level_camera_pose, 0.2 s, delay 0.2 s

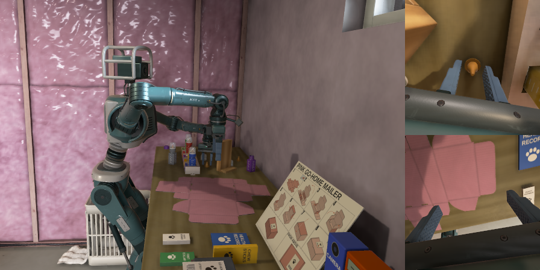R 69 342 1271, 0 100 0, 6 0 -100, 110. L 48 576 1910, 0 100 0, -99 0 16, 37. Base. Camera 1424, 1 21 98, 100 -4 0
R517586568500600500506500400110 L512644728500600500401500516037 B500500500

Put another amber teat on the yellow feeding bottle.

L512645728500600500401500516014
